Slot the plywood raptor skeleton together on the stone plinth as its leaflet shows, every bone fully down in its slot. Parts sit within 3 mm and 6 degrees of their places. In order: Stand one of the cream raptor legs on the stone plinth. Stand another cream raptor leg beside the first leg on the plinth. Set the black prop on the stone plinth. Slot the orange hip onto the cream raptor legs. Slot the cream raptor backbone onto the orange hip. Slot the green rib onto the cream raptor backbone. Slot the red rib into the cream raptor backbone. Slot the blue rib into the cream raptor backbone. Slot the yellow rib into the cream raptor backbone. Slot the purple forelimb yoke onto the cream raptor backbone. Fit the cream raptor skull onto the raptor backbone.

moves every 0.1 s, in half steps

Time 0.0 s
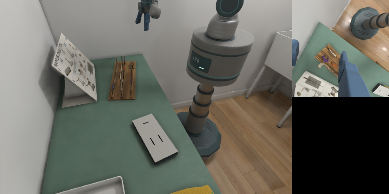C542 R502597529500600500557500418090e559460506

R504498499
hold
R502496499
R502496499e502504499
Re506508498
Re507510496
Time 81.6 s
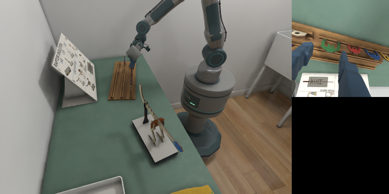C542 R478640484468594490503491400065e575524488

R502534501
R502528501500500500500
R502520501
R502510501
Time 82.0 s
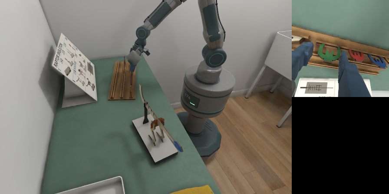C542 R478648484469594490503490401065e570526488

R504502499
hold
hold
R502498499500500500486
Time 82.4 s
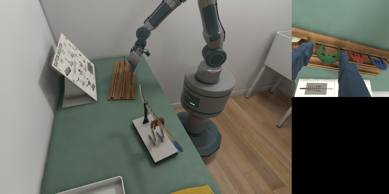C542 R478649484469594490503490401065e570526488

hold
hold
hold
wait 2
R502488499500500500497
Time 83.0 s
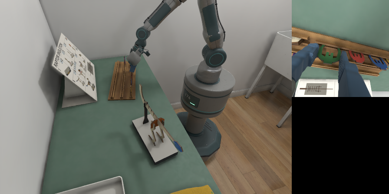C542 R478649484469594490503490401054e570526488

R502474499
R504454499500498500500
R504434499500494500500
R502414499500486500500
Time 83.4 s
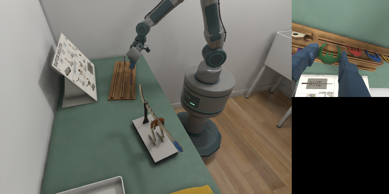C542 R478640484469594489505490401054e575524488

R501400498500478500500
R506394490500472500500
R509396479500468500500
R513404462500466500500
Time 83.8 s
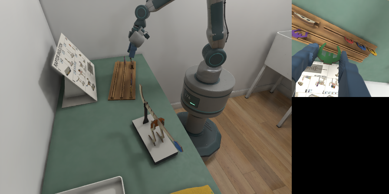C542 R479619482471594484524491403054e585521488

R516414444499464498500
R522430428499464498500
R524444417498464501500
R527458412498464501500
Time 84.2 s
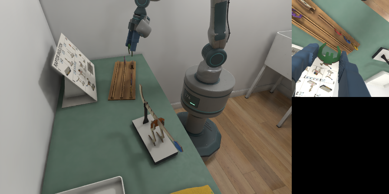C542 R482605471476594478545491411054e590520486

R527466414499464498500
R527474414499464498500
R527480412498462499500
R527482412498462501500
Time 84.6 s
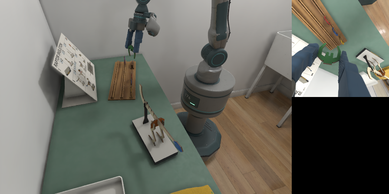C542 R487599452483595473567491426054e590520483

R527484414498464501500
R528484416498464499500
R528484418498464499500
R526484417498464501500
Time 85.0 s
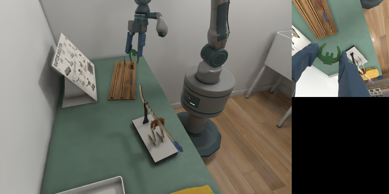C542 R493595432492595468586491450054e588521480

R528484416498464501500
R528484416499464498500
R528484416499464498500
R528484416498464501500
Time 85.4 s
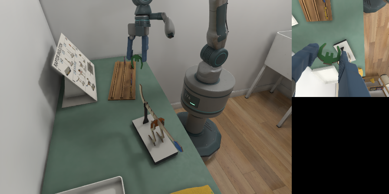C542 R498592414501595468596490475054e584522475

R527484414498464501500
R529486412498464499500
R528492410498464499500
R529500407498464501500
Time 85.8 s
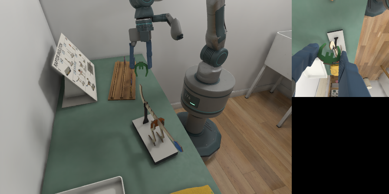C542 R503590398509595469600490498054e578525466

R529512407498464501500
R527534414499466498500
R525556429499468498500
R516574452498472501500
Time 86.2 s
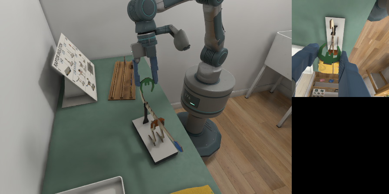C542 R509595379517595472597490524054e571531455

R510580477498476501500
R507572494498480501500
R502558501498486501500
R501538504498492501500
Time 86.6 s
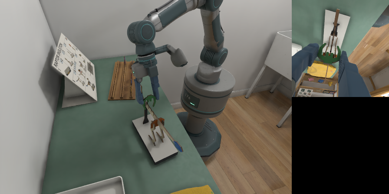C542 R511613374521594475591490541054e568534451

R501522502500496500500
R501508502
hold
hold
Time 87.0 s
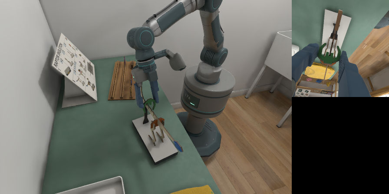C542 R511616374522594476590490543054e567535450

hold
hold
hold
R501498504
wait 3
R501500502
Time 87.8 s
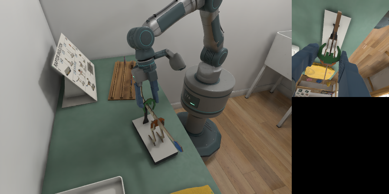C542 R511616374522594476590490543054e567535450

R501504504
R503508503
R503508503498500501500
R501508502
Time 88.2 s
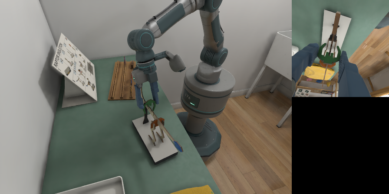C542 R511618374522594475590491543054e567535450

R501508502
R501510502
R502510501
R501508502
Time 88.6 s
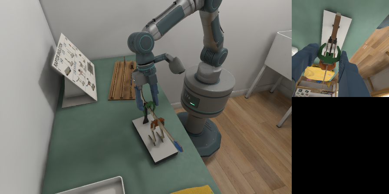C542 R511621374522594475590491543054e567535450

R502508501
R501508502
R502508501
R501508502
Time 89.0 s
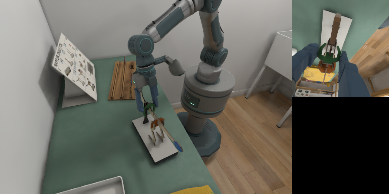C542 R511623374522594475590491543054e566535450

R501508502
R501510502
R502508501
hold
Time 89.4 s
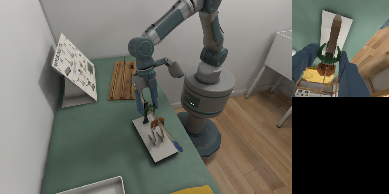C542 R511625374522594475590491543054e566536449

hold
hold
R501498502500500500508
hold
hold
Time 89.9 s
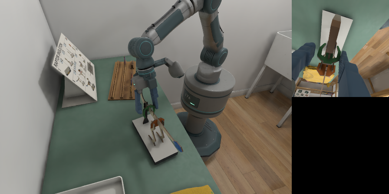C542 R511625374522594475590491543061e566536449

hold
hold
hold
R503488503
R503476503
